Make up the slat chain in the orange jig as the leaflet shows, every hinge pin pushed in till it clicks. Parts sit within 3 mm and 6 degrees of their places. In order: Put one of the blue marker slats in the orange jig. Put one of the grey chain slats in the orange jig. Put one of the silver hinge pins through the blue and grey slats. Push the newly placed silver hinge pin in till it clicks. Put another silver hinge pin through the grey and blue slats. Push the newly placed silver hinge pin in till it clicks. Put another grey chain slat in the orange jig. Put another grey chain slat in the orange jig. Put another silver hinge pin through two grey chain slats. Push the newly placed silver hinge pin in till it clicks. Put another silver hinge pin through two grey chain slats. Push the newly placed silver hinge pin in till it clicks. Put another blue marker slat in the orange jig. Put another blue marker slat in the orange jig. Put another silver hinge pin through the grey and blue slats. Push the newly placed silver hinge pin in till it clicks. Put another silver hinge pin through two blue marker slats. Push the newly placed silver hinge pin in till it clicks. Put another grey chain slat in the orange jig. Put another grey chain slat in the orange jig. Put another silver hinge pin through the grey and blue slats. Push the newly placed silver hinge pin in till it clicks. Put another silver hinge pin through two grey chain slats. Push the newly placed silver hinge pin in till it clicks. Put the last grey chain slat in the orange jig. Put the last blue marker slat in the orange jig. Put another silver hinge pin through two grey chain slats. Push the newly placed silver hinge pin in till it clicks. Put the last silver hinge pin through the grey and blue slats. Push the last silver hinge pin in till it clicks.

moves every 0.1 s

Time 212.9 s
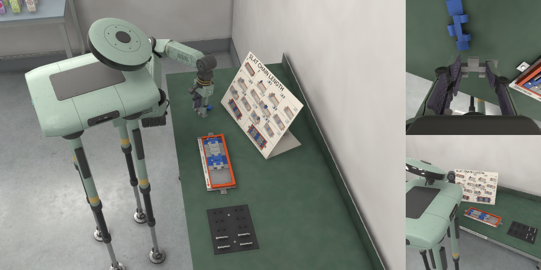C546 R496847623488599493557501418042e437807689

R509500440498539500500e583497494
R512500437498541500500e588492483
R514499436499541500500
R515499436499542500500
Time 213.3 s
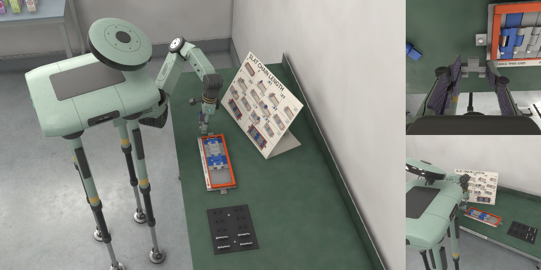C546 R501847597486599501501501400042e473803681

R516500437499542500500e580491451
R516500437499541500500e572493444
R517499436499542500500e566497437
R517500436499542500500e558501433
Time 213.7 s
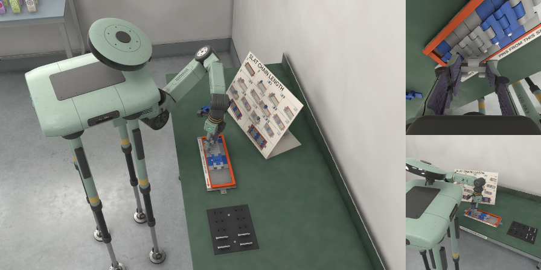C546 R508847571488599509443501418042e504800657

R516500437499541499500e548504432
R516500436498541499500e540506431
R515500439499540500500
R512501446499535500500
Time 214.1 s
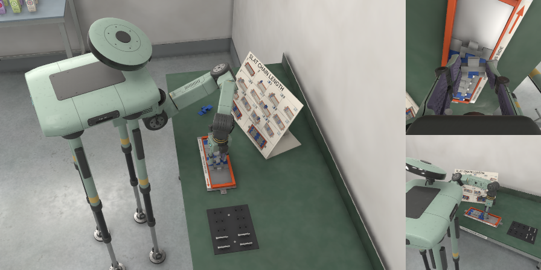C546 R514847545494599514407500463042e521802629

R509502457499528499500
R506503472499518499500
R503509485499509500500
R501517495
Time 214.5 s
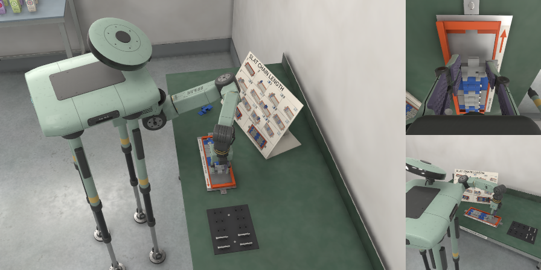C546 R516850535498599514401500485042e526805615

R501518499
R500513500
R500507499
hold
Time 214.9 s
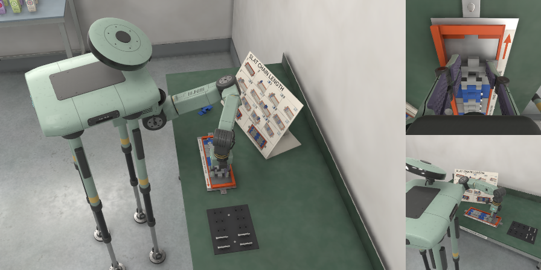C546 R516855535498599514401500485042e527808615

hold
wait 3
R502500501
R504500502
R503502502
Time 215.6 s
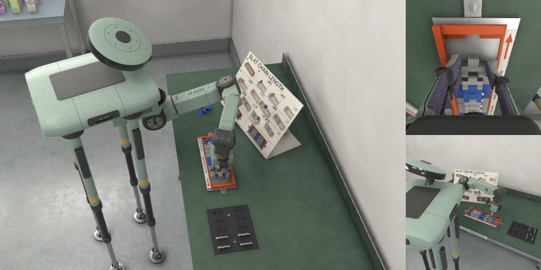C546 R517855535498599514401500485042e527808615

R501504502
R500504503
R500502504
R500501505
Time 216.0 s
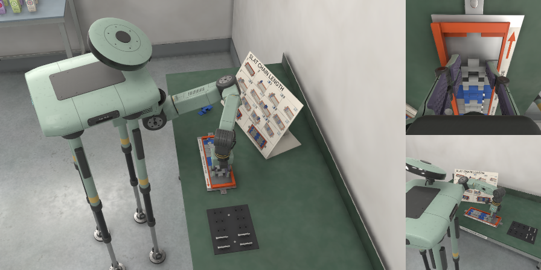C546 R517856536498599514401500485042e527809617

R500500506
R500500506
R500501506
R500501504
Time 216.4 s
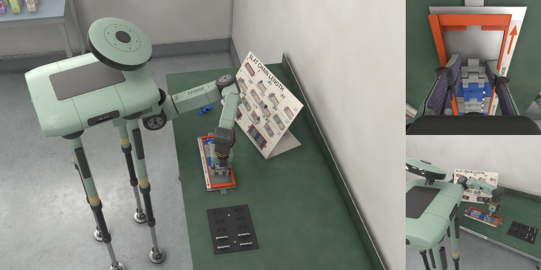C546 R516856539498599514401500485042e527809619

hold
hold
R500501501500500500510
R500501501500500500508
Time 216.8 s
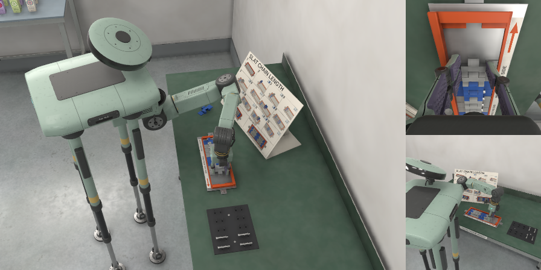C546 R516856539498599514401500485044e527809619

hold
hold
R500499500
R500490500
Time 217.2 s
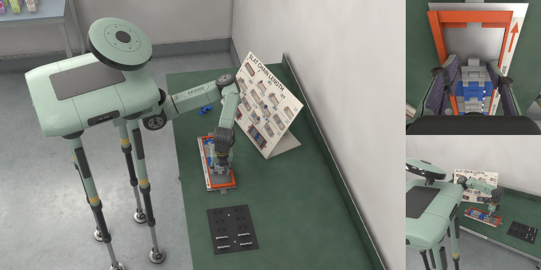C546 R516856539498599514401500485050e527809620

R500478499500500500470e495486498
R501477493499496499500
R502483485498491499500
R505491469496482499500
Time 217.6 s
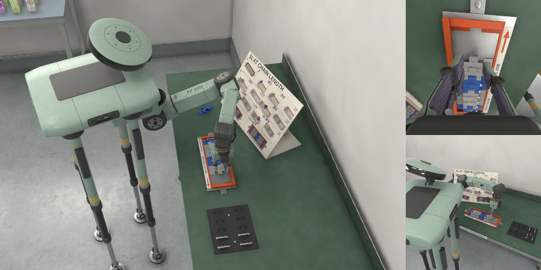C546 R517848535497599512403500476027e525804617

R508496452493473498500
R510499440491466495500
R511500433491461493500e498492455
R511500432491460492500e498500449
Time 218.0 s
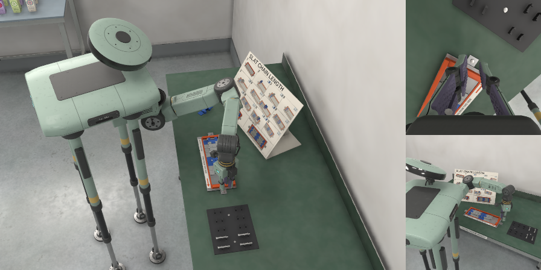C546 R521847509502600500428501431020e525801601

R512500430492460491500e494500445
R512500430493459490500e490505438
R512500430494459489500e483505432
R511504435496461489500
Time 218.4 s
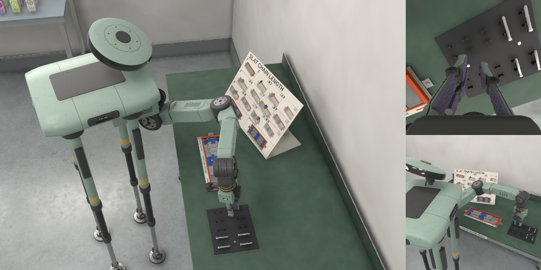C546 R526847480517599497479501402020e520802574

R511506440497465489500
R508511455498474491500
R505517472499483494500
R503518486499491496500
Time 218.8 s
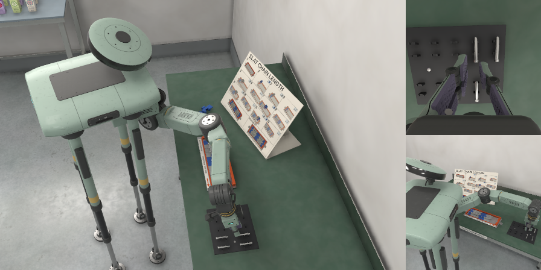C546 R529852464526596504512501401020e508805551

R501515495
R501509499
hold
hold
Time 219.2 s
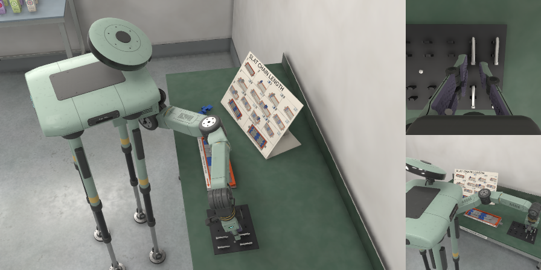C546 R529856462528596504514500401020e508807550

hold
hold
R500504500
R500506500500500500496
R500505500
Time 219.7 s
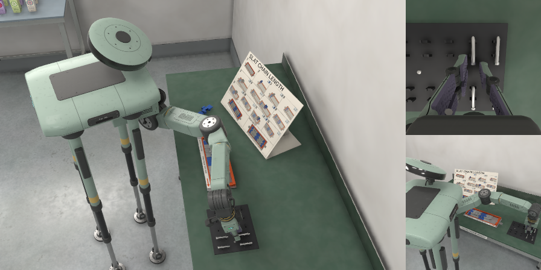C546 R529857462528596504514500401019e509808550

R500502500
hold
R500500500500500500484
hold
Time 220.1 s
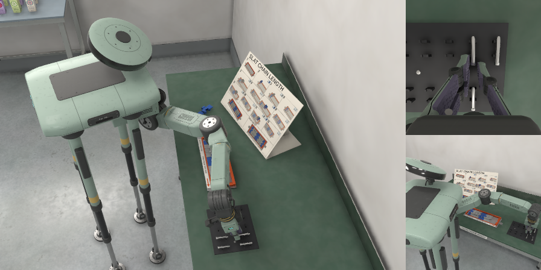C546 R529858462528596504514500401010e509808550

hold
hold
hold
hold
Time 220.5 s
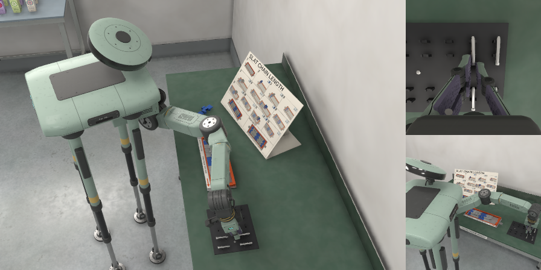C546 R529858462528596504514500401008e509808550

hold
hold
R500486500
R500474502
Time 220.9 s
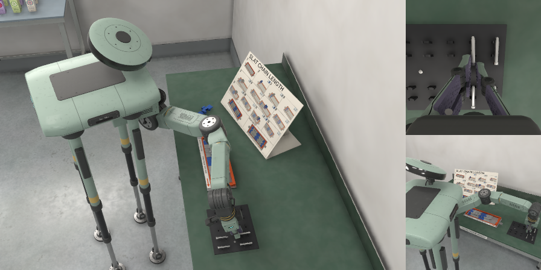C546 R530854462528596504514499401008e508807550

R496478508
R493491516
R488499531
R482500546501500501500
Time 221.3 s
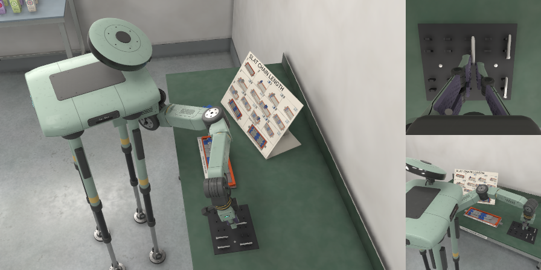C546 R525850472528596503514499401008e512802557

R477500557
R474501562e521494554
R473500563501500501500e520502552
R474500564e515501551
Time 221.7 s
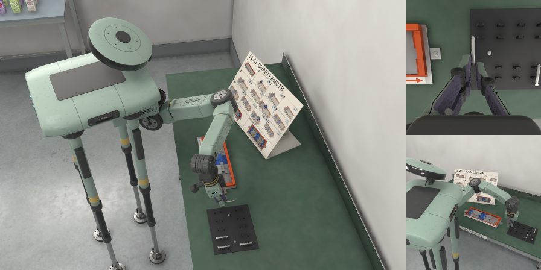C546 R514850498528596503513499401008e521799580

R473500565e509497553
R473500563
R473500563
R474500564501500501500
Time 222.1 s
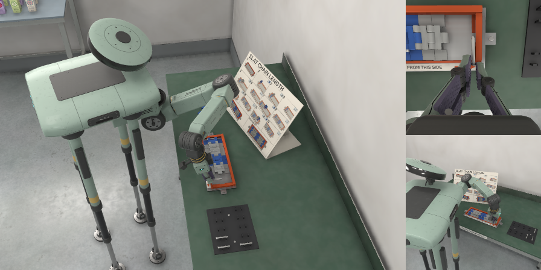C546 R503850525528596503513499401008e523797603

R476501559
R478503554
R484504538502500501500
R490506523
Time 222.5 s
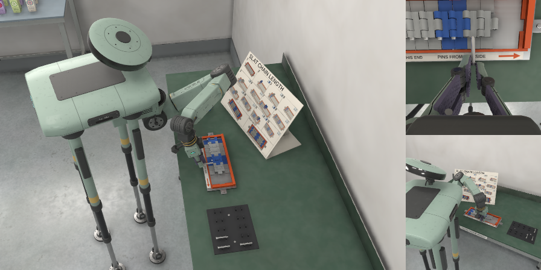C546 R495851545528596503513499401008e521798622

R495510510
R498514503
R500513500
R500509500e504507499
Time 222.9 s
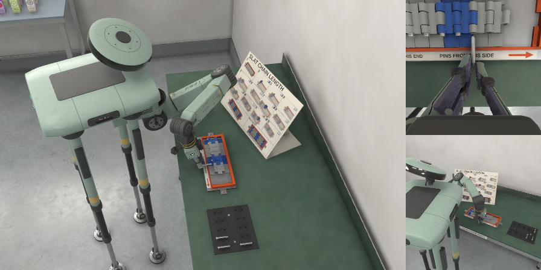C546 R495856547528596504513500401008e522800623

R500504500
hold
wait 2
R501500500
R502500500
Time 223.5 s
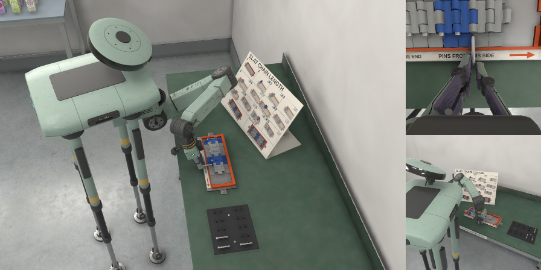C546 R495857547528596504513500401008e523801623

R504501500
R505501500
R506500501
R506500501
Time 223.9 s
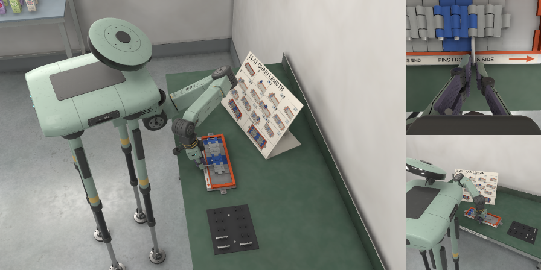C546 R497857547527596504513500401008e523802624

R505500501
R505500501500499500500
R505499501
R505500501
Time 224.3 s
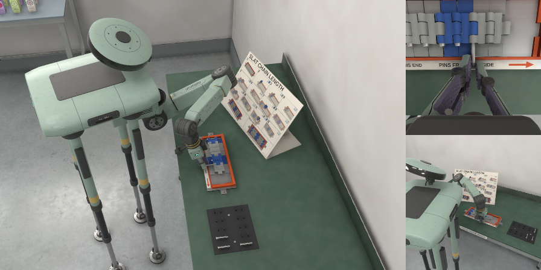C546 R499857547527596504514500401008e523803626

R505500501
R506500501
R505500501
hold
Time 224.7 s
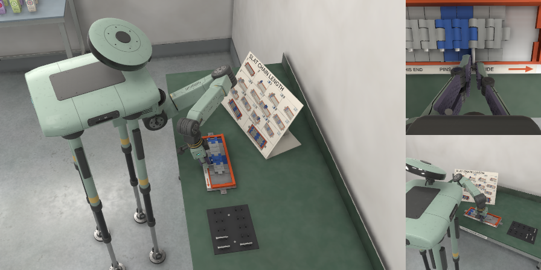C546 R501857548527596504514500401008e523804627

hold
hold
R501500500500500500510
R501500500500500500506
hold
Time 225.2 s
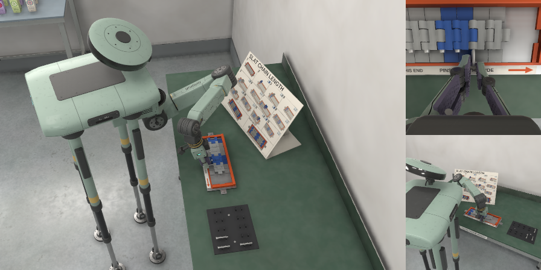C546 R501857548527596504514500401009e523804627

hold
R494500499499500504500
R485500498498500511500
R485499494498500516500
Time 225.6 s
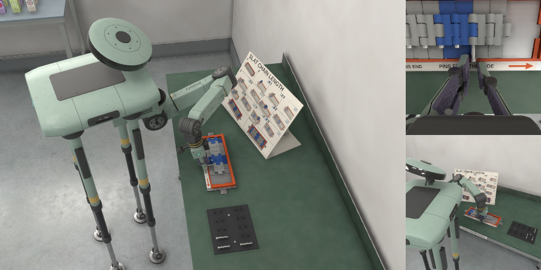C546 R498857547520598503514500401014e523806628

R495498489497499519500
R504498489498499515500
R509499496499500508500
R511500501
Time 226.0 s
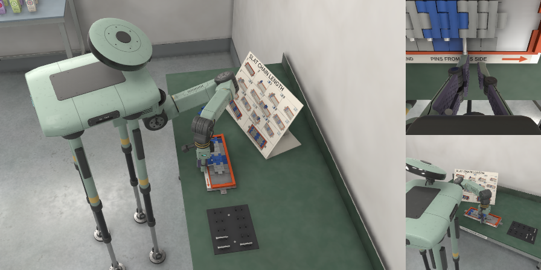C546 R498856544500600500514500401014e526813628

R515500502e498500507
R516500502e495492509
R516500503e493488509
R512501503e494490507
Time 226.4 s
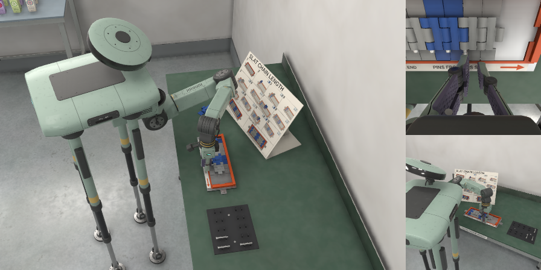C546 R503856545499600500514500401014e524811631

Re497495504
hold
hold
R500498500
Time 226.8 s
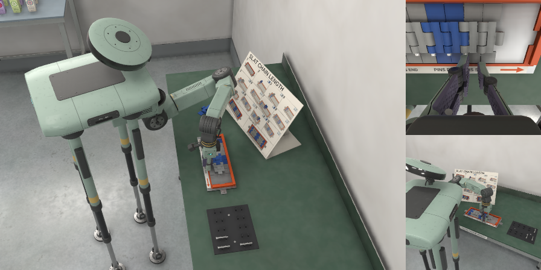C546 R504856545498600500514500401014e523810632

R497494498
R496483491500500498500
R499475483500500497506
R502479468501500496500
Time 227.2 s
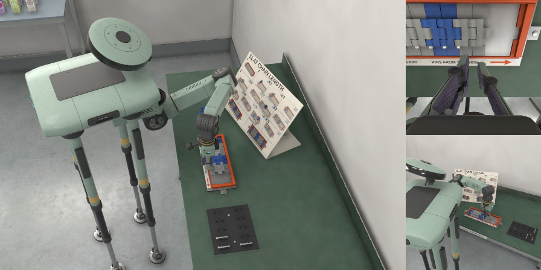C546 R503848540502600500515500401017e523805627

R503490454501500496500
R504497443501500495500
R504499437501500494500
R504500435500500493500
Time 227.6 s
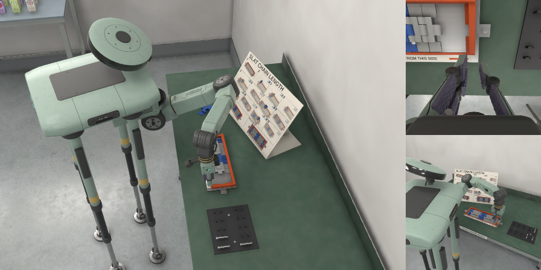C546 R505847515509600503515501401020e524798603

R505501436500501493500
R505500436500501493500
R505500435500500493500
R504500435499500493500
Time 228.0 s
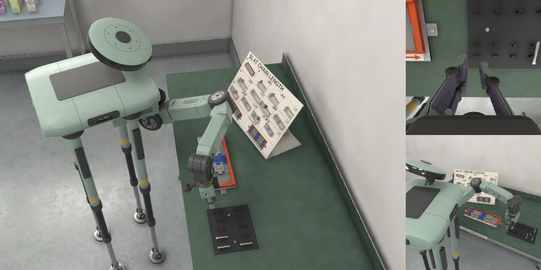C546 R506847488518598504515502401020e518796576

R504501435499500493500
R505504440499500494500
R504508447500500494500
R503514462500501495500
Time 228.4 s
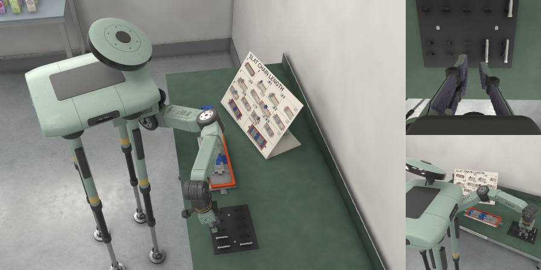C546 R508849464525597505515501401020e506800552

R502518476
R503518489
R501515497499500499500
R500509500
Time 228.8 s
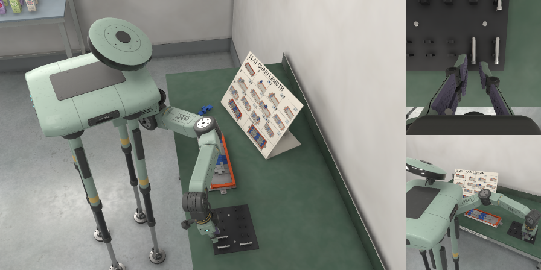C546 R508856459527596504514501401020e503804546

hold
R500500500
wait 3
R500503500
R500506499500500500497
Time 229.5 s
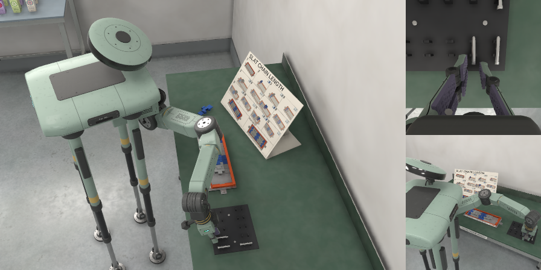C546 R508857459527596504514500401020e504805546

R501505499
R500502500
hold
R500500500
hold
R500500500500500500483
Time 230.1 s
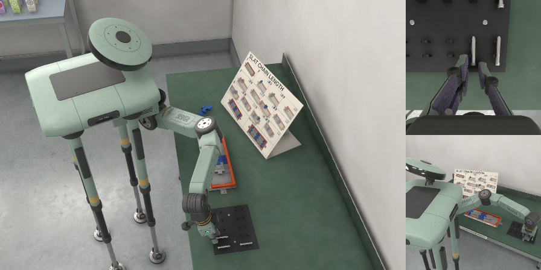C546 R508858459527596504514500401017e504805546

hold
hold
hold
hold
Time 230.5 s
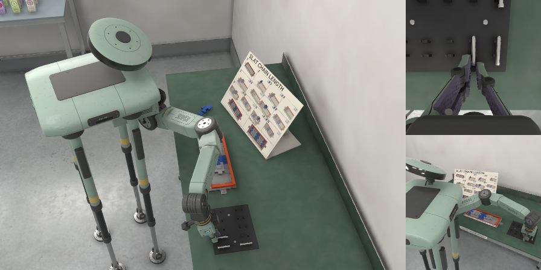C546 R508858459527596504514500401008e504805546

hold
hold
hold
hold
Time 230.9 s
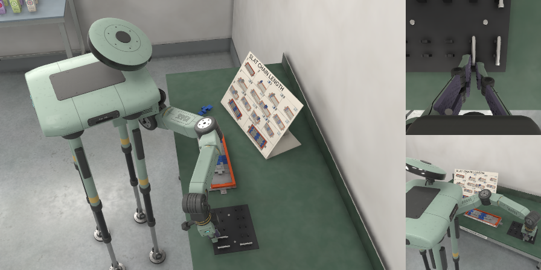C546 R508858459527596504514500401008e504805546

hold
R500486500
R500473501
R498478507
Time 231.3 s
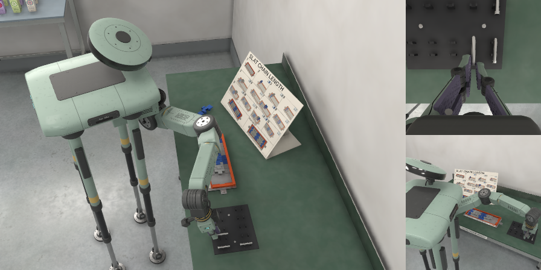C546 R508850460527596504514500401008e503803546

R497493516
R496500530
R494500544
R492500555
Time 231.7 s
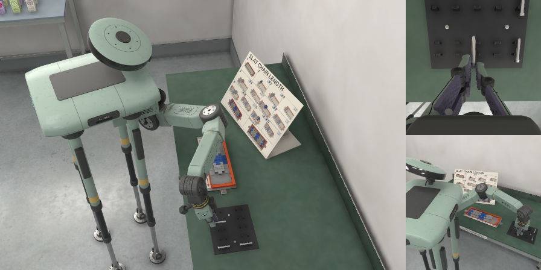C546 R506850474528596503514499401008e509798557

R490501560501499501500e527500548
R490500561e525505547
R491500561e519501548
R490500562
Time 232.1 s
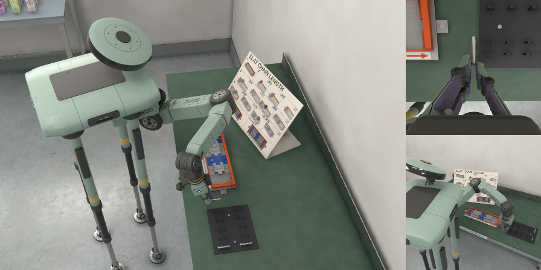C546 R502850500528596503514499401008e520798579

R490500561501499501500
R490500561
R490500561
R491501557501499500500
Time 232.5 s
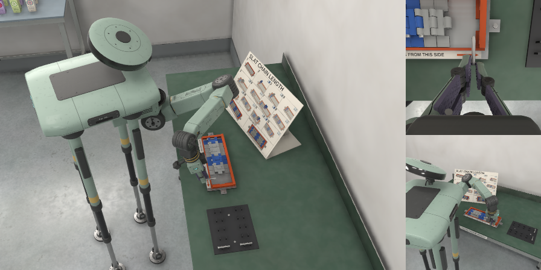C546 R498850526528596503515499401008e523796601

R492503552
R494504537502499501500
R496506523
R498510510
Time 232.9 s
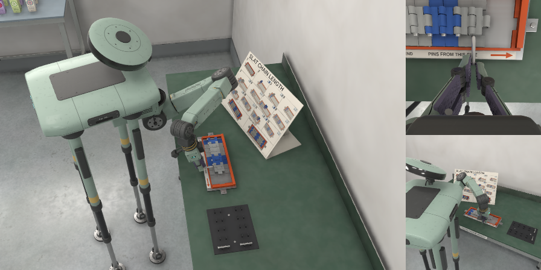C546 R496852540527596504516500401008e522798616

R500514503e504509501
R500513500
R500509500
R500504500
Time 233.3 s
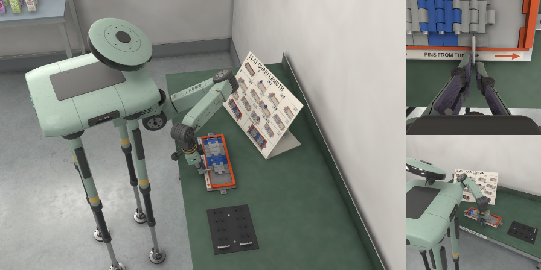C546 R495857540527596505516500401008e524800616

hold
hold
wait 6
R502500500
R504501501
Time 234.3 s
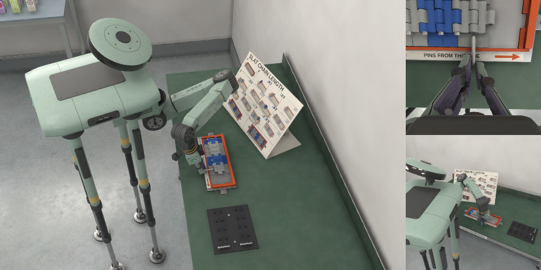C546 R496857540527596505516500401008e524801616

R505501501
R505500501
R506499501
R506500501
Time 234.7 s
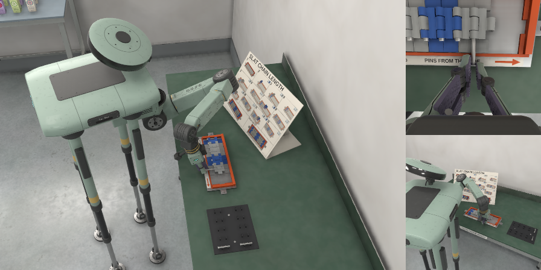C546 R498857541527596505516500401008e524801618

R505500500
R505500500
R506500501
R506500502
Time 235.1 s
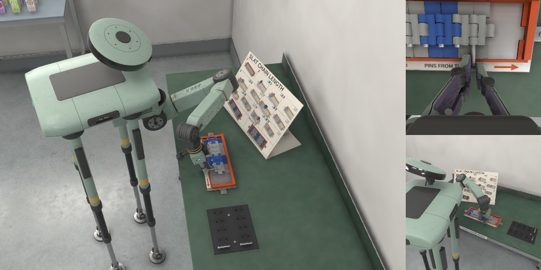C546 R501857541527596505516500401008e524802619

R505500502
R504500501
hold
hold
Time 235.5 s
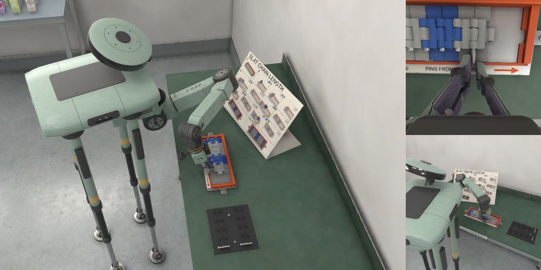C546 R502857541527596505516500401008e524803620

hold
R501500500500500499510
R501500500500500499506
R500500500500500500500
